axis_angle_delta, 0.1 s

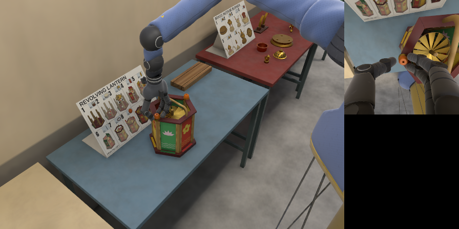R 632 -538 246, 0 -1 -100, -84 -54 0, 26, tips 0 -25 176, 15 24 178, -15 24 178. Base. Camera 665 435 1078, -8 -75 -65, -99 11 0

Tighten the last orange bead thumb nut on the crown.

position: -0.2 0.1 0.0; rotation: 0.00 0.00 1.00 23.7; gripper: 2.6; thumb: 0.0 0.0 0.0; index: 0.0 0.0 0.0; middle: 0.0 0.0 0.0
base: 0.0 0.0 0.0
